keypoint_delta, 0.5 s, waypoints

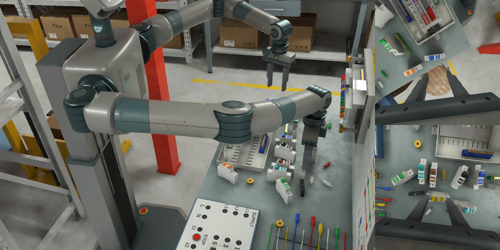R 336 903 933, -1 100 0, 37 0 93, 58. L 314 865 1372, 0 100 0, -75 0 66, 58. Base. Camera 977, -6 61 79, 100 9 0

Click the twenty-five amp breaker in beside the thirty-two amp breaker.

R499514500500500501502499500 L499500500 B500500500
